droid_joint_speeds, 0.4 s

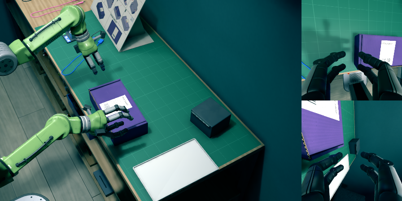R joints -18 -68 95 66 130 39 -145, 560 -133 949, 92 -7 -38, 37 -3 93, 43, tips 18 -30 147, 18 30 147, -18 30 147, -18 -30 147. L joints 7 0 87 20 55 -120 124, 599 197 937, 19 -22 -96, -7 -98 21, 30, tips 18 23 147, 18 -23 146, -18 -23 147, -18 23 147. Torso joints 675. Base. Camera 183 -953 2033, 35 58 -73, 86 -51 0

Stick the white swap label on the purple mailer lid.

[0.00, 0.01, -0.01, 0.00, -0.01, 0.00, 0.01, 0.65, 0.000, 0.000, 0.000, 0.000, 0.000, 0.000, 0.000, 0.000, 0.000, 0.000, 0.000, 0.000, 0.00, 0.00, 0.00, 0.00, 0.00, 0.00, 0.00, 0.76, 0.000, 0.000, 0.000, 0.000, 0.000, 0.000, 0.000, 0.000, 0.000, 0.000, 0.000, 0.000, 0.000, 0.000, 0.000, 0.000]
